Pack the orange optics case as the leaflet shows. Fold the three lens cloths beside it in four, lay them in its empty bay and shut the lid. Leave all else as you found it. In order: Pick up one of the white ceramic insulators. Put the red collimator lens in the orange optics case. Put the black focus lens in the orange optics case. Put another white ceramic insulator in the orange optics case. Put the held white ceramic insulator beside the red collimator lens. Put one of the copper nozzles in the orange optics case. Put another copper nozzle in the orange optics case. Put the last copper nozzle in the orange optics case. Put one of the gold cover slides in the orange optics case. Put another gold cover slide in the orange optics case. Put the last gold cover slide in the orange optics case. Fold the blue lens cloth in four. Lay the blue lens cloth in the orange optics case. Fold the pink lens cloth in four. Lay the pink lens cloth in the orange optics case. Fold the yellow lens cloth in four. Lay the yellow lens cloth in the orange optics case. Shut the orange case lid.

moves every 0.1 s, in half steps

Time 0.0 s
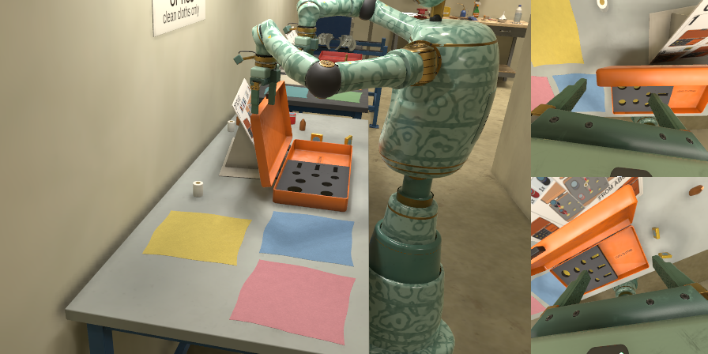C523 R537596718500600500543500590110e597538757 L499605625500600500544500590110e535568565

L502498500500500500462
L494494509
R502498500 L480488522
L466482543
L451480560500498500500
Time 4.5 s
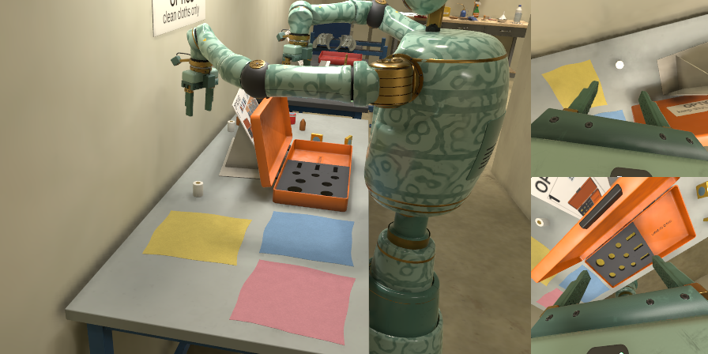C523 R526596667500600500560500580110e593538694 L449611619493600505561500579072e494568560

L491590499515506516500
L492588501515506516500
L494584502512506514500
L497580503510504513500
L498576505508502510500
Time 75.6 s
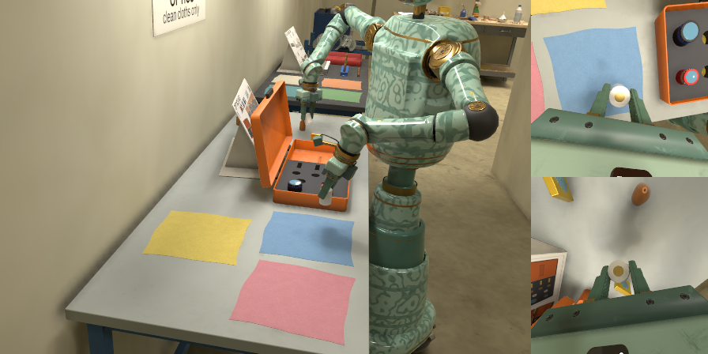C523 R551658774500600501582500558033e588551807 L545651572471594518553500585033e627583538

R492498449498466499500
R496498445498466499500
R503498441500466500500
R506498438499468502500
R505498436499468502500
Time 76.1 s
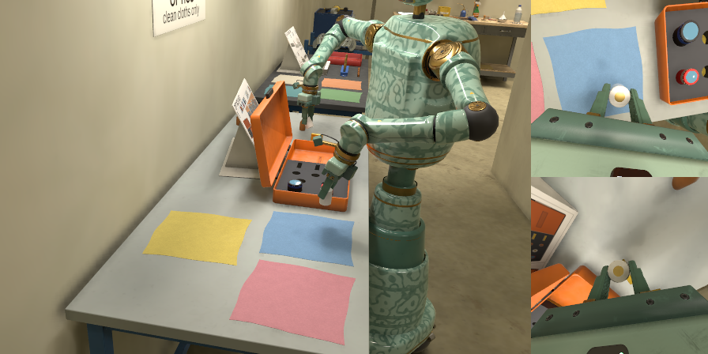C523 R550658761501600500561499579033e587564807 L545651572471594518553500585033e627583538

R504500433499466502500
R504500430501466503500
R504500428501466503500
R504498426501466503500
R501498422501466503500
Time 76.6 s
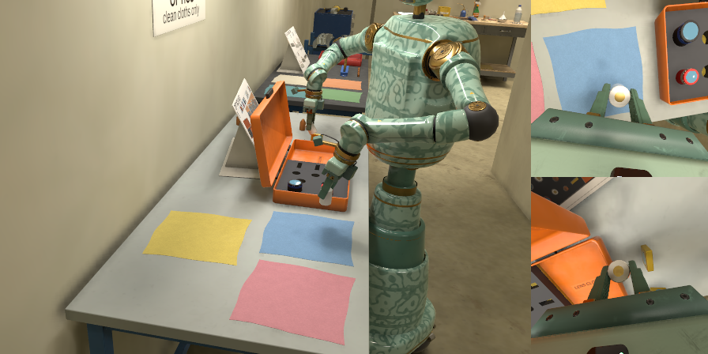C523 R551658742499600500533500594033e584587802 L545651572471594518553500585033e627583538

R501500418500466504500
R500500415499468506500e438544449
R497498416500472509500e411504451
R495496417500474509500e398482445
R491498415499476511500e399474434
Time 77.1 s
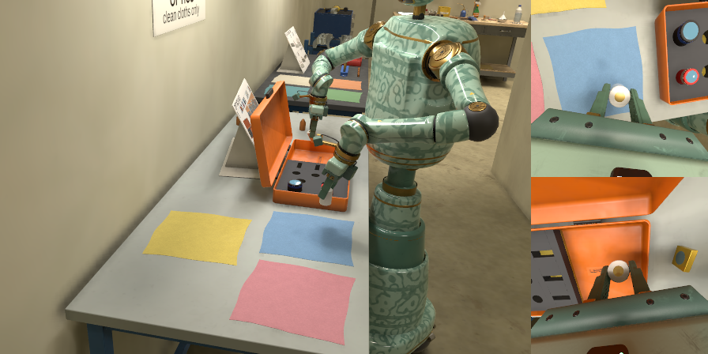C523 R550658717492600500502500600033e565596788 L545651572471594518553500585033e627583538

R487498413498478513500e402468422
R484498411497480514500e409466414
R482498411497482514500e417464407
R479500411496484516500e427462401
R479498411496486518500e439460398
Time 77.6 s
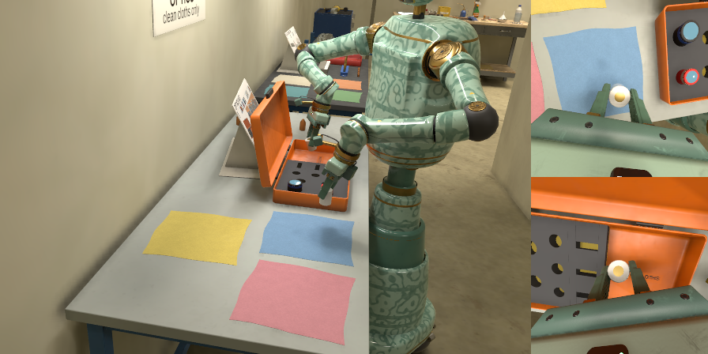C523 R545658693478598495484501599033e541587763 L545651572471594518553500585033e627583538

R479498411493486519500e452460395
R478498411493486519500e461460394
R478498411496488518500e472464394
R478496411496488518500e485470396
R478496409493488519500e494472401
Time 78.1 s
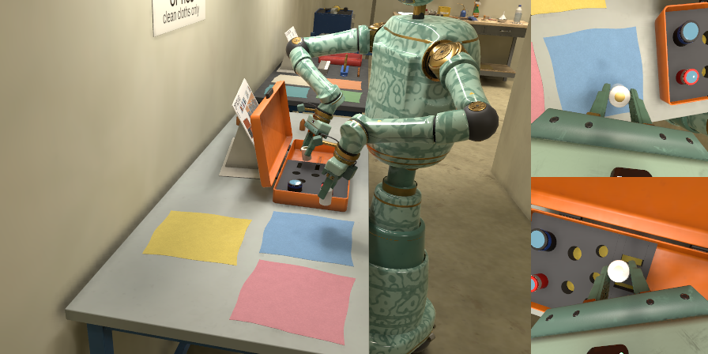C523 R539659668463592487471502596033e532577734 L545651572471594518553500585033e627583538

R478498409493486519500e501476404
R478498411496486518500e508480408
R478498411496488518500e513486415
R483508427495490515500e516492428
R490520448495492511500e516498441
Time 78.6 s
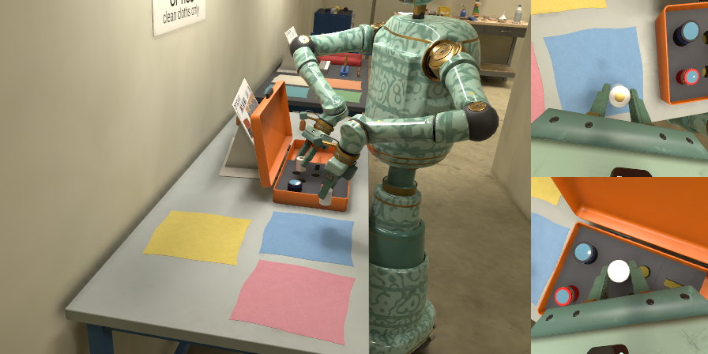C523 R533660645450584478461500592033e534572710 L545651572471594518553500585033e627583538

R496526473497496505500e512502462
R499524493499498502500e508506479
R502514501e504506493
Re501502498
hold
hold
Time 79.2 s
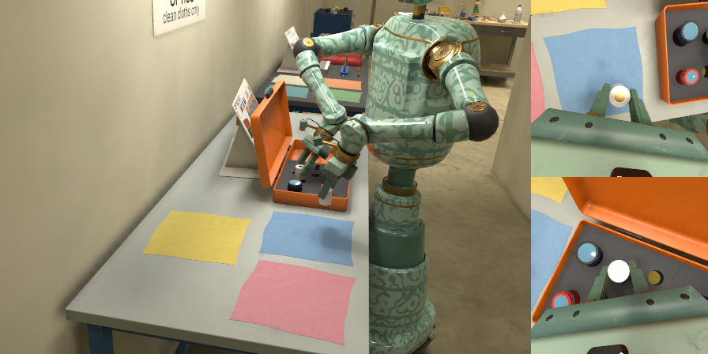C523 R532665641448582476459500591033e536573704 L545651572471594518553500585033e627583538

R504502500
R507504499
R505504498
R503504499
R502506501
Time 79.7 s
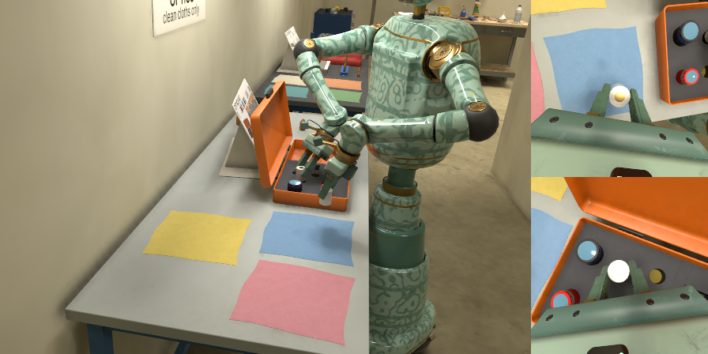C523 R533666641448582476459500591033e537574703 L545651572471594518553500585033e627583538

R502510501e504500493
R502510501e505500489
R502508501e504502493
R502510501e503504495
R500510500e503504495
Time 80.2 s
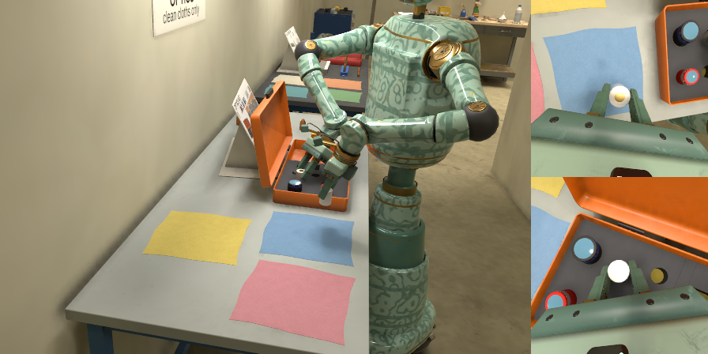C523 R533669641448582476459500591033e537575702 L545651572471594518553500585033e627583538

R500508500e503504495
R502506501e502504496
R502504501e502502496
hold
hold
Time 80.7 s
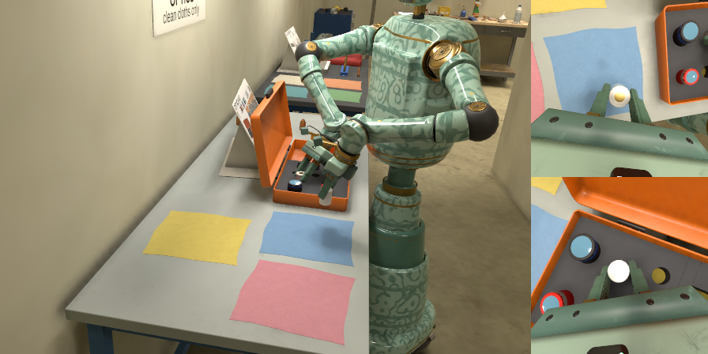C523 R533671641448582476459500591033e538576701 L545651572471594518553500585033e627583538

R500498500500500500515
hold
R500500500
hold
hold
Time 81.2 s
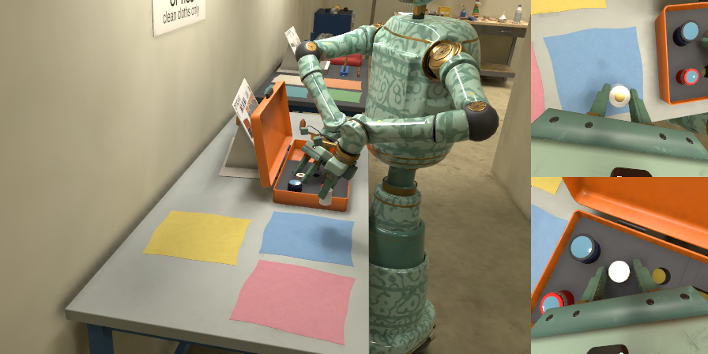C523 R533671641448582476459500591048e538576701 L545651572471594518553500585033e627583538

R501496503
R501490503
R500472500
R502454501
R502444501
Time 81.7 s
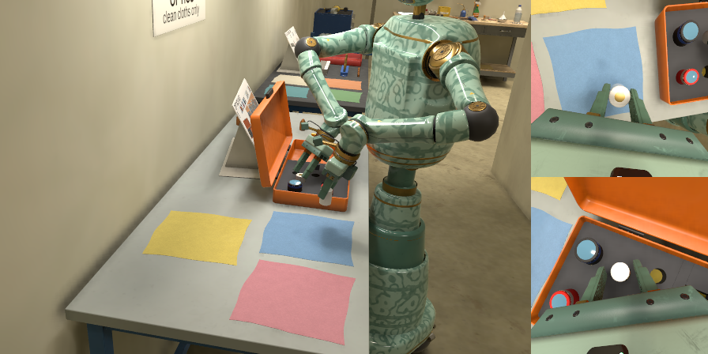C523 R533665641448582476459500591048e537571701 L545651572471594518553500585033e627583538

R502446501
R500466500
hold
hold
hold
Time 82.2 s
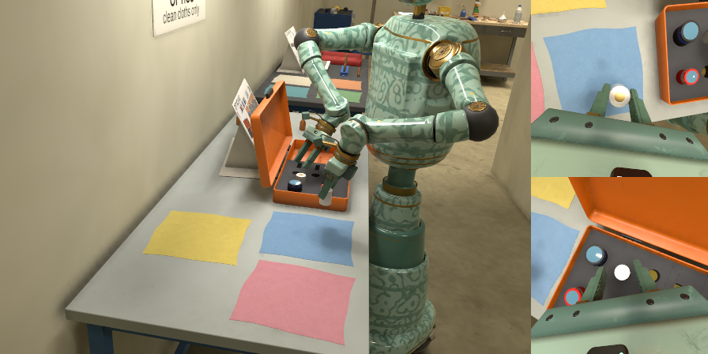C523 R533657641448582476459500591048e536565702 L545651572471594518553500585033e627583538

R506500523502502496512
R512500548503506490500
R519502574504510482500
R522502594507514477500
R525502602507514477500
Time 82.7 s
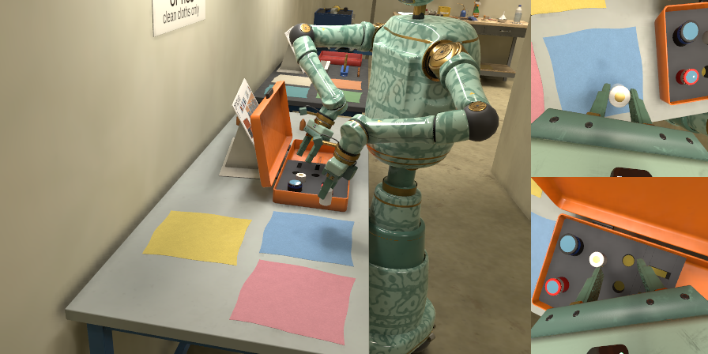C523 R537658658459590484466502594060e533562713 L545651572471594518553500585033e627583538

R527502603505514476500
R528502606506514474500
R528502606508514475500
R526502605508514475500
R526500605508514475500
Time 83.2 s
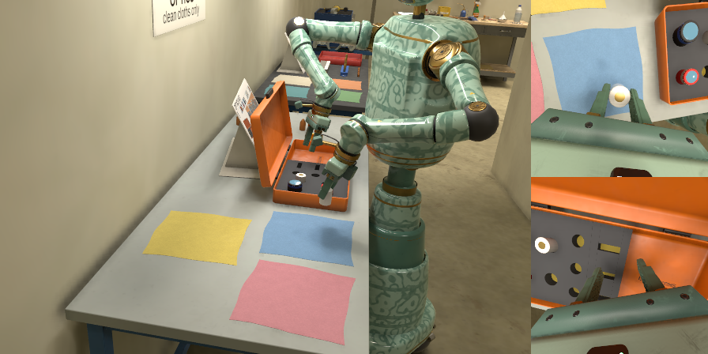C523 R544658684477597492478503598060e531559738 L545651572471594518553500585033e627583538

R526500605507516477500e518502612
R526502605506516479500e530520627
R524502604505518480500e547532635
R522500603504520482500e565536638
R518500603503522486500e583534633
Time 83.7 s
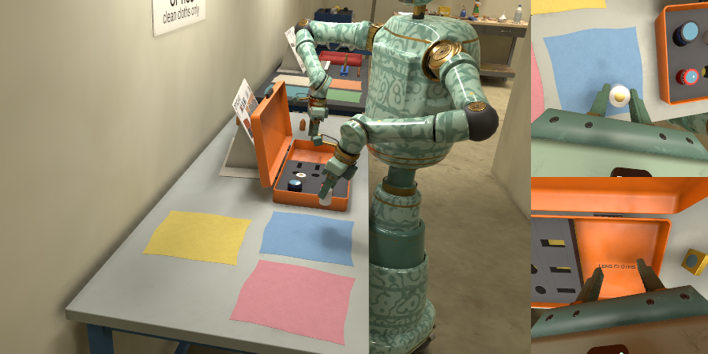C523 R551658714497600499497501600060e541564772 L545651572471594518553500585033e627583538

R515500604503526490500e598530622
R512500602502528496500e609524608
R503500602503530499500e613514592
R493500604502528501500
R487500603501528503500
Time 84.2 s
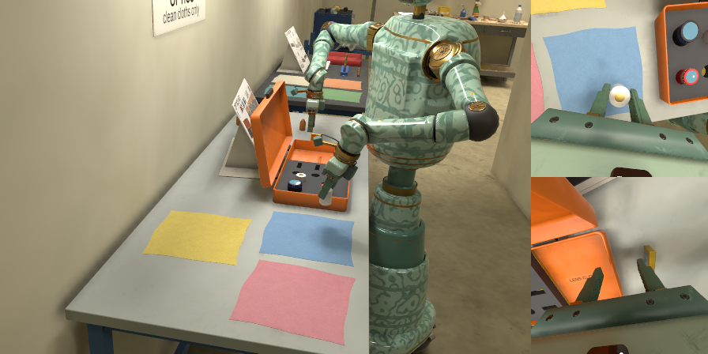C523 R552658742499600500523500597060e571569800 L545651572471594518553500585033e627583538

R477500600503526504500
R469500598504524504500
R463498596504522506500
R456498592503520508500
R448498590504516509500
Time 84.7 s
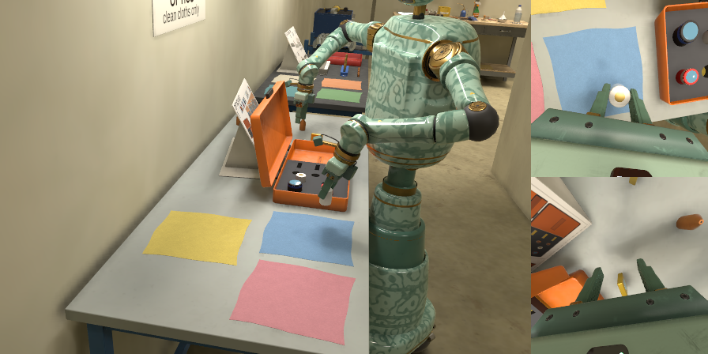C523 R542658769494600502543500591060e591567808 L545651572471594518553500585033e627583538

R439498586504514509500
R431498580506512510500
R425498574507510513500
R420496567507508513500
R414496560509506513500
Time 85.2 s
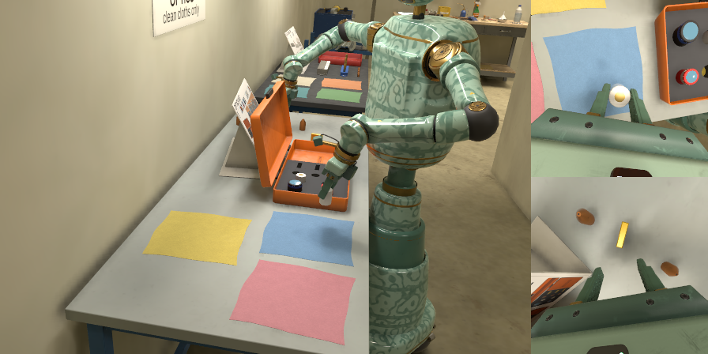C523 R525658788486599508551500586060e589567808 L545651572471594518553500585033e627583538

R410496556508504515500
R409498553510502516500
R407498552511502514500
R406500549511502514500
R410502547508502515500
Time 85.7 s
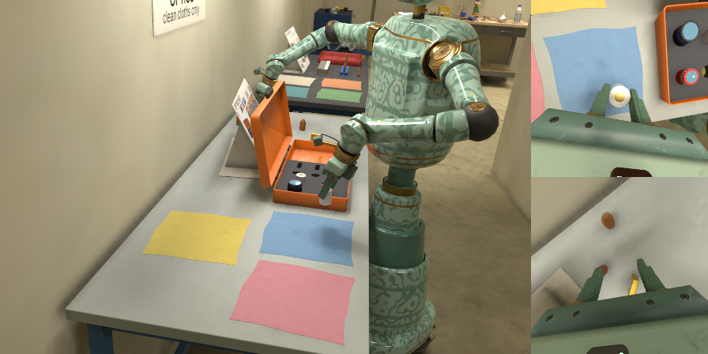C523 R497657804473595517553500585060e575568803 L545651572471594518553500585033e627583538

R415504545508500515500e442510469
R418508539510500516500e440512463
R420508536510500516500
R437510529508500511500
R454506520505500507500
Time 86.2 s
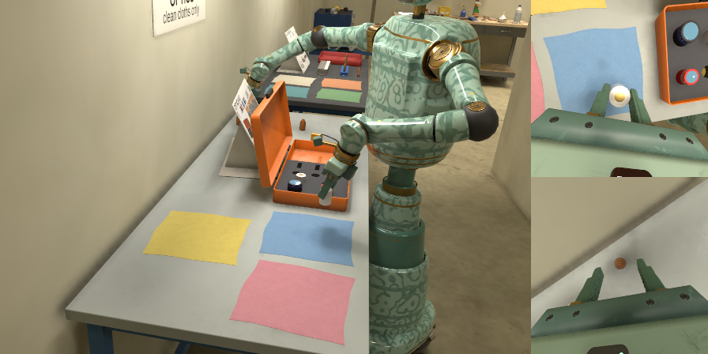C523 R478660815463590524554500584060e560573793 L545651572471594518553500585033e627583538

R476504508
hold
R499500497501498503500
hold
hold
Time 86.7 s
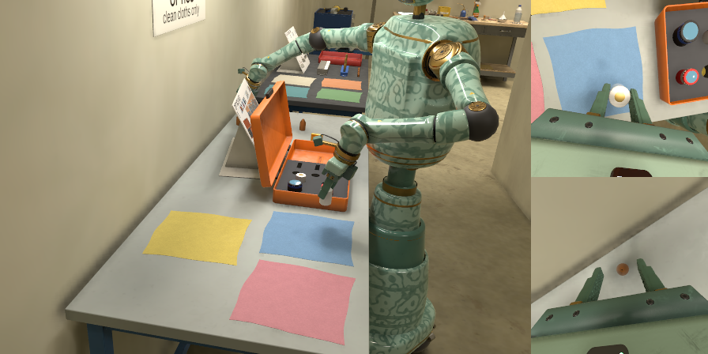C523 R476660815461589524553500585060e558574791 L545651572471594518553500585033e627583538

hold
hold
L504500518
L508500538
L511500559500502500500
L514502574
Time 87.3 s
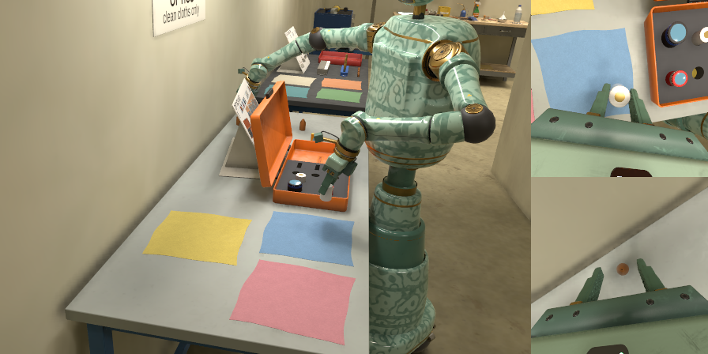C523 R476660815461589524553500585060e558574791 L547651582471594518554500584033e625584539

L515502581500502500500
L514502583
L515502581500504500500
L515502581
L515502581502502501500
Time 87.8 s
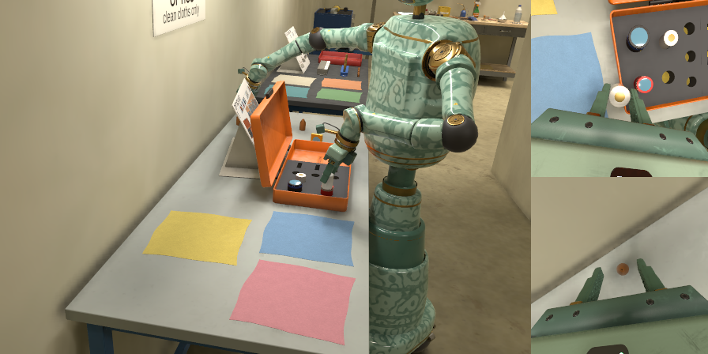C523 R476660815461589524553500585060e558574791 L550652604471594519555501583033e618592543

L517502582503502499500
L517500582
L514500583500502500500
L514502583500504500500
L516504580
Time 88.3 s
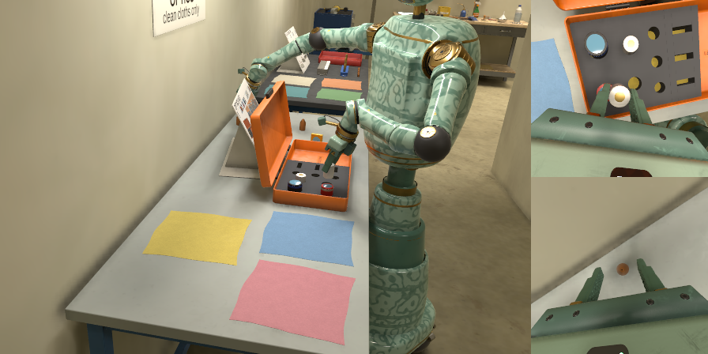C523 R476660815461589524553500585060e558574791 L554653624472594520557500582033e607603552

L515510572500502500500
L512518562
L509528540
L504534518
L504530506
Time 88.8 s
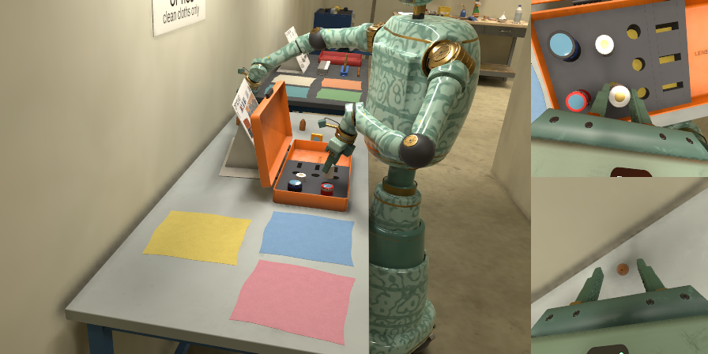C523 R476660815461589524553500585060e558574791 L556660638472594520558500582033e601612562

L502522501
L500510500
hold
hold
L497504492
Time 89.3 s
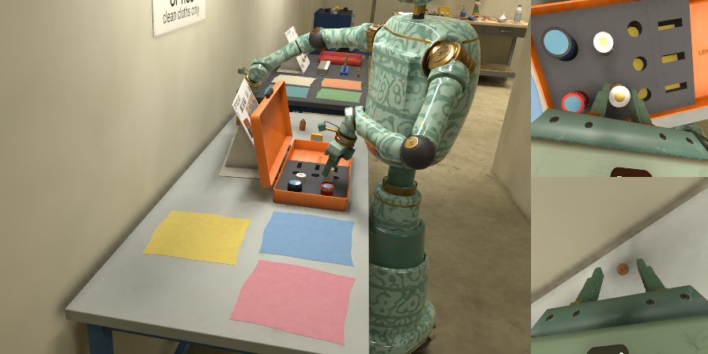C523 R476660815461589524553500585060e558574791 L556663638472594520558500582033e603613562

L496508487
L496508491
L499506497
L500508500
L501510498
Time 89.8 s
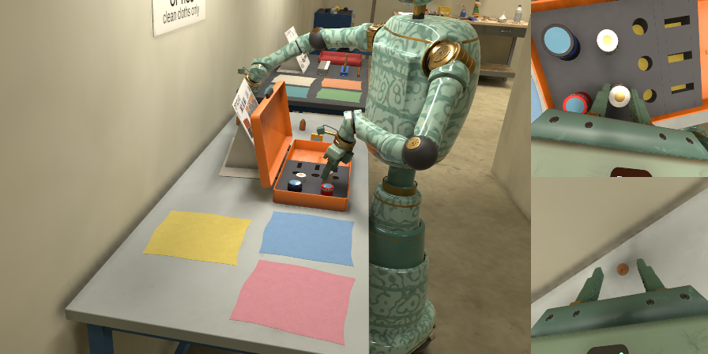C523 R476660815461589524553500585060e558574791 L556666636472594520558500582033e604613561

L501512498
L502512501
L502510501
L500510500
L500512500
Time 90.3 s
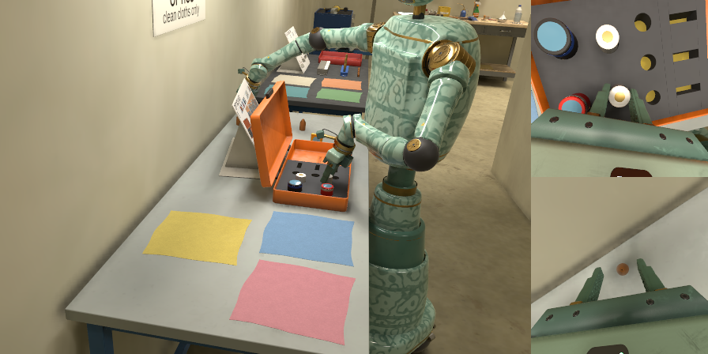C523 R476660815461589524553500585060e558574791 L555669636472594520558500582033e605614562

L502510501
hold
hold
L500500500
hold
L501500498500500500515
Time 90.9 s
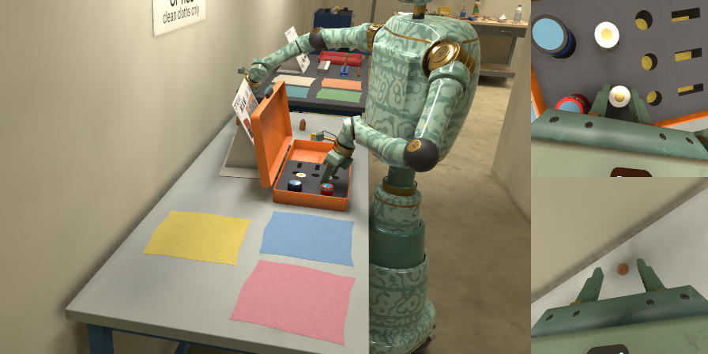C523 R476660815461589524553500585060e558574791 L556670636472594520558500582033e605615562

hold
L502500501
hold
L500500500
L500496500
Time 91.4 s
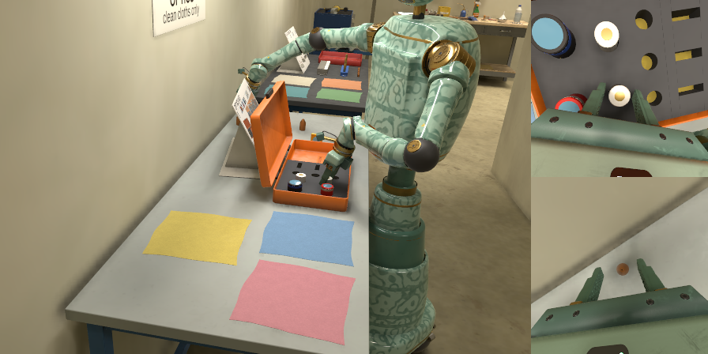C523 R476660815461589524553500585060e558574791 L556670636472594520558500582048e605615562

L500490500
L501480498
L501470498
L500456500
L500446496
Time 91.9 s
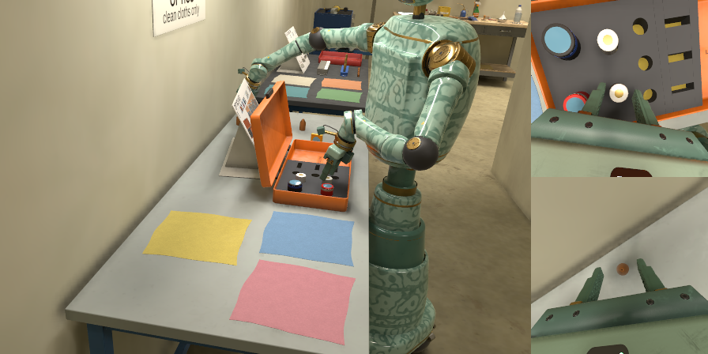C523 R476660815461589524553500585060e558574791 L556664636472594520558500582048e603612561

L500448473
L499458448
L499472426
L499486412
L499492408
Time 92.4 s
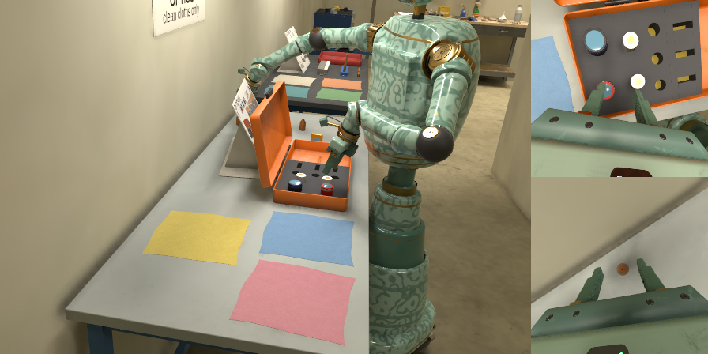C523 R476660815461589524553500585060e558574791 L556654621472594520558500582048e610601550

L497494407
L497494407497502501500
L498494405
L500494406500500500500
L500494411
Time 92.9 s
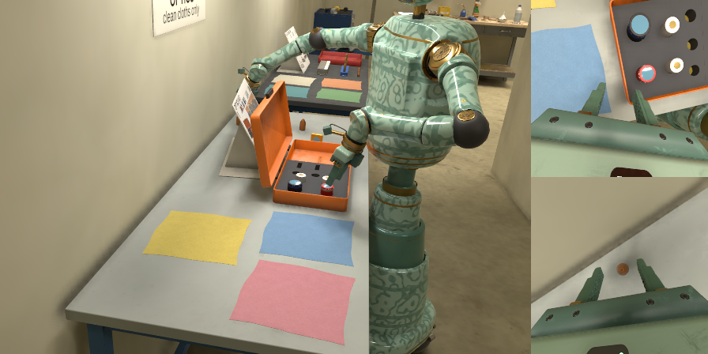C523 R476660815461589524553500585060e558574791 L555652596472594520558500581048e625587540

L499494426
L499496448
L500498473
hold
hold
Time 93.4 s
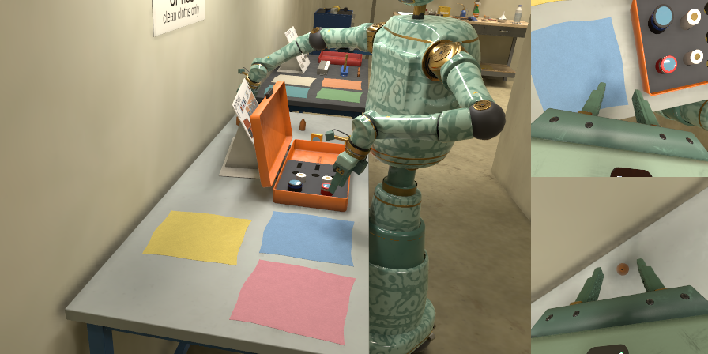C523 R476660815461589524553500585060e558574791 L555651584472594520558500581048e630582538

hold
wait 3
L500502500
hold
L503500499
hold
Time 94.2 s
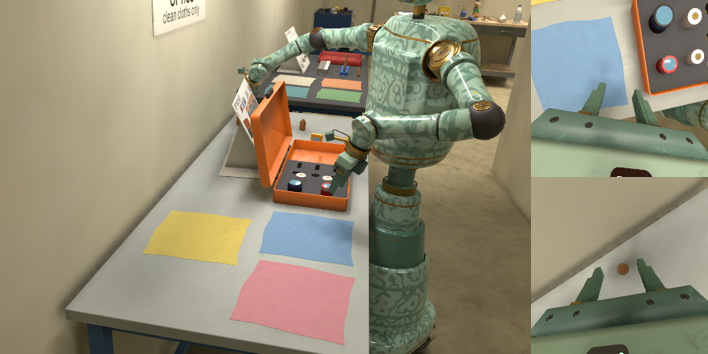C523 R476660815461589524553500585060e558574791 L555651584472594520558500581048e630582538

R502500501500500500490
R502510501
R499520502
R500534500
R502544501500502500500
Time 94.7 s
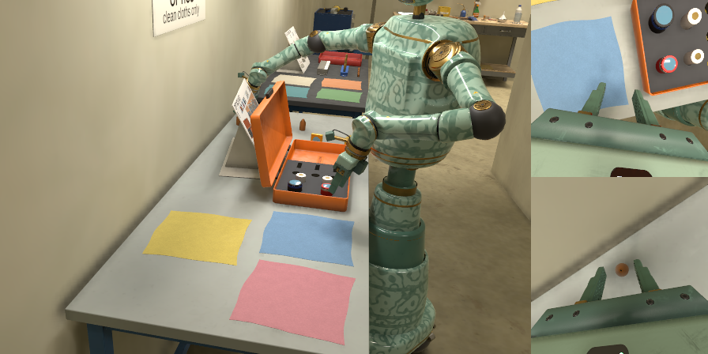C523 R476666815461589524553500585050e557577789 L555651584472594520558500581048e630582538

R502548501
R500546500
R500538500
R502526501
R502514501501500498500
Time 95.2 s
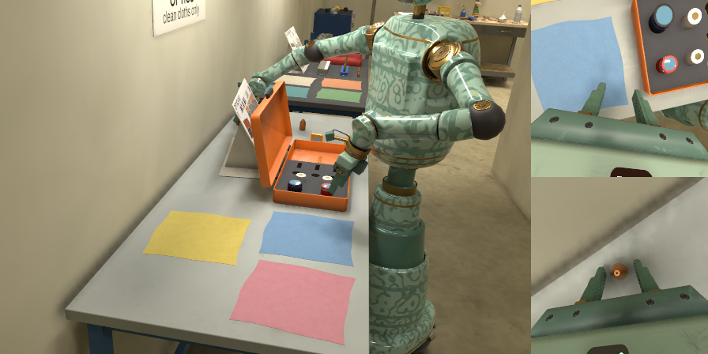C523 R476676816462589524554500584050e554586783 L555651584472594520558500581048e630582538

hold
hold
R500498500500500500460
R500498500499500502460
R500498500499500502461
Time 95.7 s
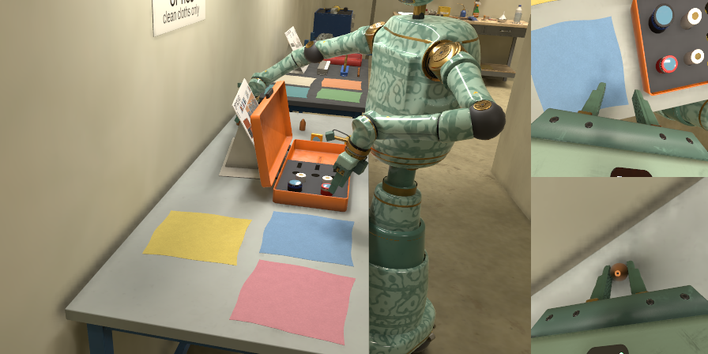C523 R476676816462589524554500584027e554587783 L555651584472594520558500581048e630582538

R500500500500500500500
hold
hold
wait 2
R500490500
R500480500
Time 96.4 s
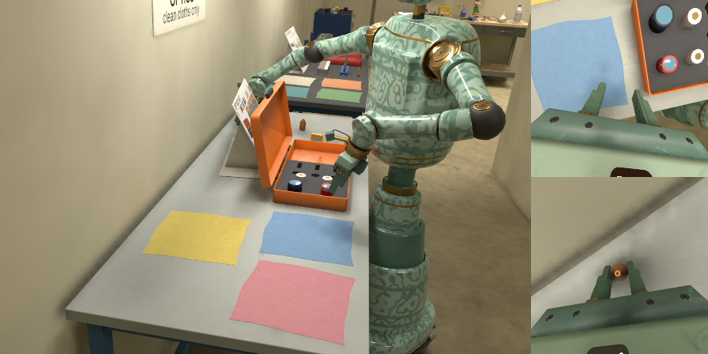C523 R476676815462589524554500584027e554586783 L555652584472594520558500581048e630582538

R502466501
R504456502
R502452501
R501452498
R503454499
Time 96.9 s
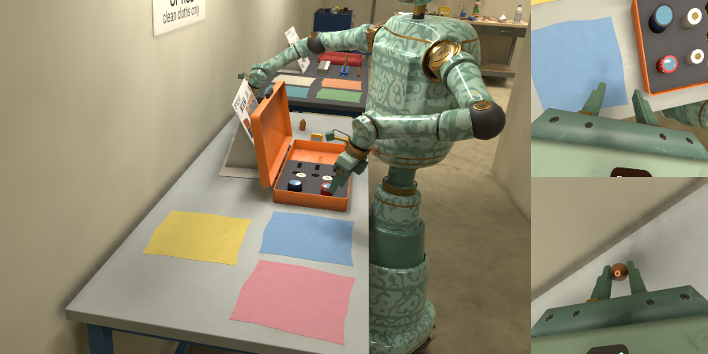C523 R476665815462589524554500584027e557578789 L555651584472594520558500581048e630582538

R509456496499500497500
R530464486496500494500
R553476475494500490500
R571488466491500487500
R579498459490498484500
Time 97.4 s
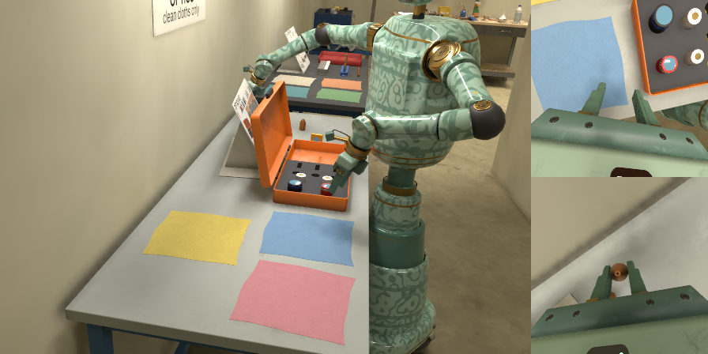C523 R486657810468592521554500584027e566570798 L555651584472594520558500581048e630582538

R580502457490498484500
R580502457490500484500
R583502454490500484500
R585500451489498486500
R586500449491498487500
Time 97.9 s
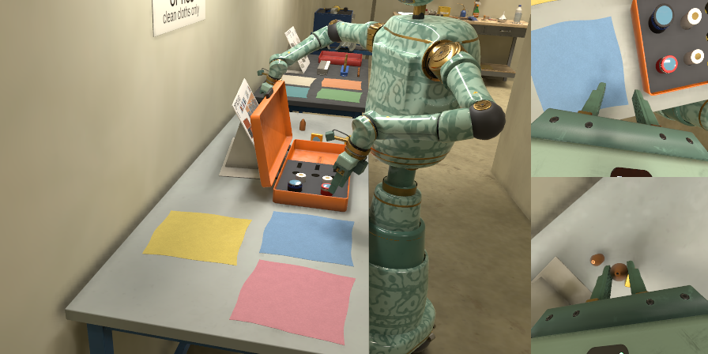C523 R508657798480597512553500585027e580567805 L555651584472594520558500581048e630582538

R586502449491498487500
R585502446492496485500
R581502444491494487500
R577500440493494487500
R573500434495492488500
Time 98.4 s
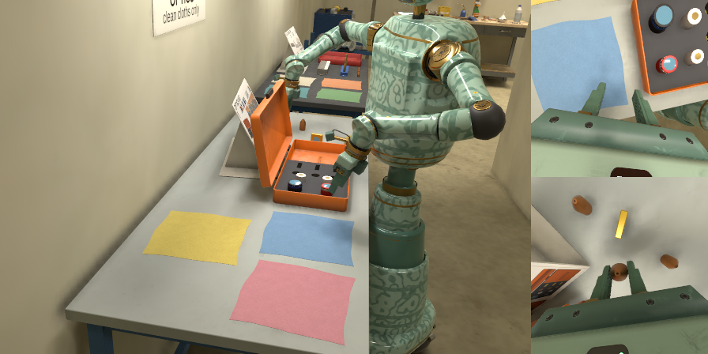C523 R528657785490599506550500587027e591566808 L555651584472594520558500581048e630582538

R567502428496490491500
R561502423496488491500
R555500418496484491500
R548500417496482494500
R541500413497482496500
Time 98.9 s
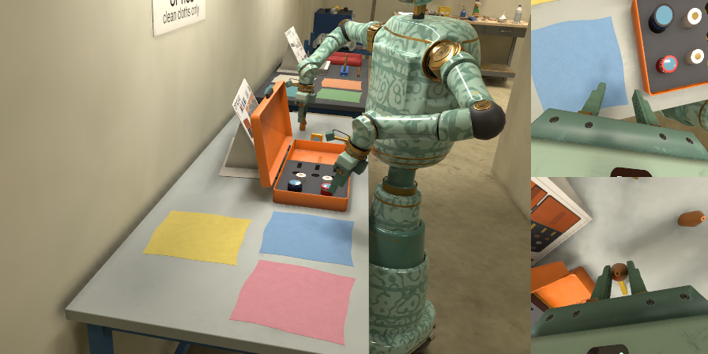C523 R546657762497600502538500592027e589567808 L555651584472594520558500581048e630582538

R536500411497482496500
R528500409497480496500e425508471
R521500408499478497500e413506463
R512498408501478498500
R512498405499478497500
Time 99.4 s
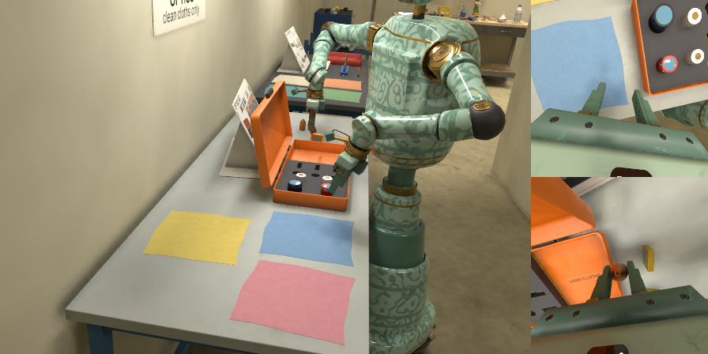C523 R552658738500600501520499598027e568570799 L555652584472594520558500581048e630582538

R503498405498476499500
R494498405499478502500
R487498406499482506500
R482498406499484511500
R478498409498488513500
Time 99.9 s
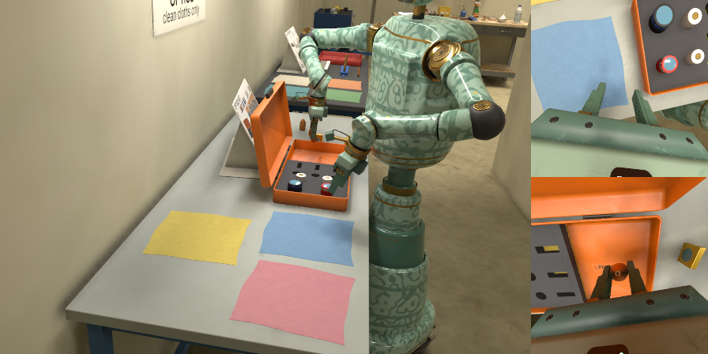C523 R550658712496600501501499600027e545574777 L555651584472594520558500581048e630582538

R476500410497490514500
R471500410497492519500
R470498409498494521500
R467496410497496523500
R466498411497498523500
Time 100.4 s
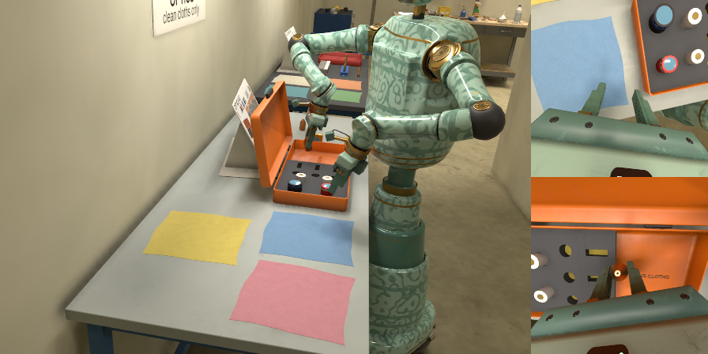C523 R543658689481598499495500600027e534577751 L555651584472594520558500581048e630582538

R466498411497498523500
R466498411497496523500e489492396
R466500411499496524500e493480394
R468504417498498521500e502476394
R478516442499498515500
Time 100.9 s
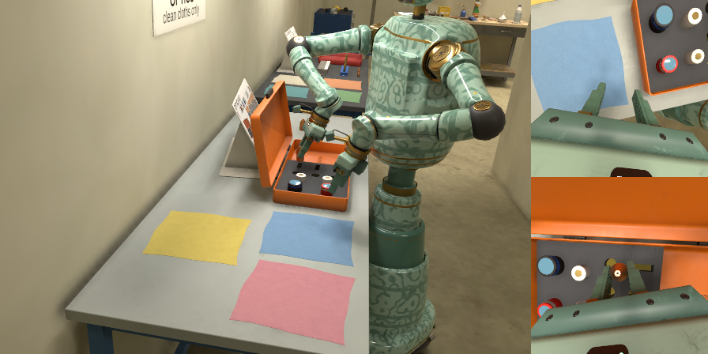C523 R534659665460592497492500600027e532575723 L555652584472594520558500581048e630582538

R486526470498498508500
R495528493498500504500
R499522502499500502500
R499512502
hold
